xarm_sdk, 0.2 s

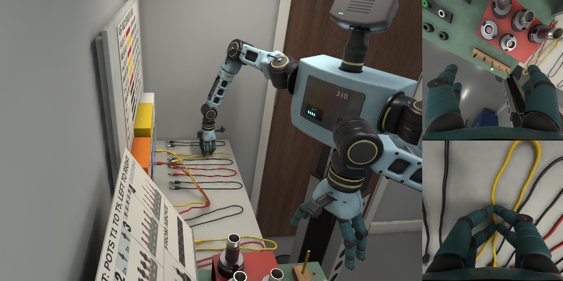R 134 -574 818, 0 1 -100, 19 98 1, 0, tips 19 -3 132, 19 8 133, -19 13 130, -19 0 130. L 471 271 1175, 0 0 -100, 0 -100 0, 112, tips 19 66 131, 19 -66 131, -19 -66 131, -19 66 131. Base. Camera 952 484 1646, -54 -68 -49, -80 60 5
right.set_servo_cartesian([134.4, -574.1, 817.6, 179.7, 0.0, 168.8])
right.set_gripper_position(0)
right.move_thumb(18.6, -3.0, 132.2)
right.move_index(18.6, 7.7, 132.7)
right.move_middle(-18.6, 13.4, 130.1)
right.move_ring(-18.6, 0.4, 129.7)
left.set_servo_cartesian([471.3, 270.9, 1174.8, 179.9, 0.1, 0.0])
left.set_gripper_position(850)
left.move_thumb(18.6, 66.1, 131.0)
left.move_index(18.6, -66.1, 131.0)
left.move_middle(-18.6, -66.1, 131.0)
left.move_ring(-18.6, 66.1, 131.0)
base.move(0.0, 0.0, 0.0)

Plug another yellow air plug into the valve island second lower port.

right.set_servo_cartesian([133.9, -575.1, 815.7, 179.8, -0.2, 168.5])
right.set_gripper_position(2)
right.move_thumb(18.5, 13.0, 123.8)
right.move_index(18.6, -16.7, 119.0)
right.move_middle(-18.6, -4.6, 122.5)
right.move_ring(-18.6, 16.2, 119.8)
left.set_servo_cartesian([471.3, 270.2, 1175.0, 180.0, 0.1, 0.0])
